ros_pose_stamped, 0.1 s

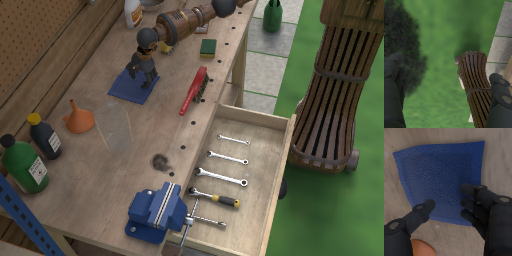R 489 -799 211, -2 -28 -96, 9 95 -29, 39, tips 0 -29 145, 23 27 146, 0 27 146, -23 27 146. L 435 370 454, 0 0 -100, 0 -100 0, 126, tips 0 76 145, 23 -74 147, 0 -74 147, -23 -74 147. Camera 1516 -177 1350, -58 -23 -78, -32 95 -5
right_pose: {position: {x: 0.4895, y: -0.7987, z: 0.2109}, orientation: {x: -0.044, y: -0.989, z: 0.144, w: 0.003}}
right_gripper: {position: 0.0386}
right_thumb: {thumb_x: 0.0000, thumb_y: -0.0291, thumb_z: 0.1449}
right_index: {index_x: 0.0230, index_y: 0.0272, index_z: 0.1462}
right_middle: {middle_x: 0.0000, middle_y: 0.0272, middle_z: 0.1462}
right_ring: {ring_x: -0.0230, ring_y: 0.0272, ring_z: 0.1462}
left_pose: {position: {x: 0.4352, y: 0.3696, z: 0.4539}, orientation: {x: 1.000, y: 0.000, z: 0.000, w: 0.000}}
left_gripper: {position: 0.1261}
left_thumb: {thumb_x: 0.0000, thumb_y: 0.0757, thumb_z: 0.1449}
left_index: {index_x: 0.0230, index_y: -0.0741, index_z: 0.1465}
left_middle: {middle_x: 0.0000, middle_y: -0.0741, middle_z: 0.1465}
left_ring: {ring_x: -0.0230, ring_y: -0.0741, ring_z: 0.1465}

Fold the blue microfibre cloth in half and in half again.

right_pose: {position: {x: 0.4872, y: -0.7999, z: 0.1964}, orientation: {x: -0.044, y: -0.988, z: 0.145, w: 0.003}}
right_gripper: {position: 0.0389}
right_thumb: {thumb_x: 0.0000, thumb_y: -0.0295, thumb_z: 0.1450}
right_index: {index_x: 0.0230, index_y: 0.0275, index_z: 0.1463}
right_middle: {middle_x: 0.0000, middle_y: 0.0275, middle_z: 0.1463}
right_ring: {ring_x: -0.0230, ring_y: 0.0275, ring_z: 0.1463}
left_pose: {position: {x: 0.4348, y: 0.3686, z: 0.4539}, orientation: {x: 1.000, y: 0.000, z: 0.000, w: 0.000}}
